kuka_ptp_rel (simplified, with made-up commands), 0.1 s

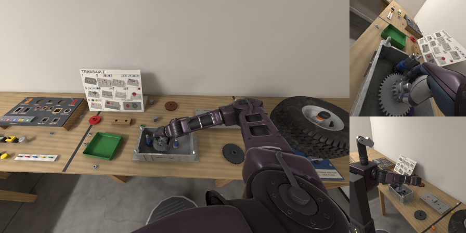R joints 68 45 -105 113 30 -44 56, 445 -64 90, 0 0 -100, 78 62 0, 27, tips 13 19 104, 21 58 105, 5 59 104, -9 36 47, -18 36 43. Torso joints 804. Base. Head -20 50. Camera 124 -29 671, 60 -22 -77, -34 -94 0

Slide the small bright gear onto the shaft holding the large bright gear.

PTP_REL {A1 0.01, A2 -0.05, A3 0.01, A4 -0.04, A5 0.02, A6 -0.01, A7 0.00}
GRIP(24.7)
SET_thumb({thumb_x -0.2, thumb_y -11.6, thumb_z 2.5})
SET_index({index_x 1.4, index_y 6.5, index_z 1.5})
SET_middle({middle_x -0.3, middle_y 6.6, middle_z 2.0})
